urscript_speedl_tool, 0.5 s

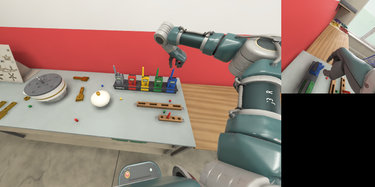R 214 342 508, 2 99 15, 99 -1 -10, 15, tips 14 26 124, 16 68 125, 6 44 70, -10 40 62, -22 40 56. Base. Head -9 50. Camera 1378, 0 77 64, 100 0 0

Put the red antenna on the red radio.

speedl(in_tool([-0.091, -0.012, 0.001, 0.18, -0.04, -1.32]), a=5)
rq_move(214)
set_thumb([0.002, 0.001, 0.000])
set_index([0.000, 0.000, 0.000])
set_middle([0.000, 0.000, 0.006])
set_ring([0.000, 0.000, 0.005])
set_little([0.001, -0.002, 0.004])
set_base([0.000, 0.000, 0.000])
set_head([0.00, 0.00])
